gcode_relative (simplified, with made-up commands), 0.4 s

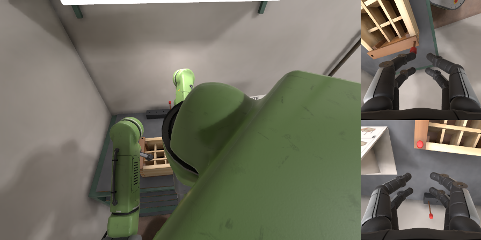R 290 -563 198, 0 0 -100, 78 63 0, 38, tips 18 -27 147, 18 27 147, -18 26 147, -18 -26 146. L 375 -216 214, 24 5 -97, -20 98 1, 21, tips 18 19 146, 18 -18 147, -18 -19 146, -18 18 146. Base. Head -64 49. Camera 66 -73 806, 28 -58 -76, -90 -44 0

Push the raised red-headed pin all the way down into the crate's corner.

T1 G91 G1 X0.0 Y0.0 Z0.0 A0.0 B0.0 C0.0 S37.9
T2 G91 G1 X-0.1 Y-0.4 Z-2.6 A0.0 B0.0 C0.0 S24.3
T2 M100 (index) 0.0 -1.0 0.4
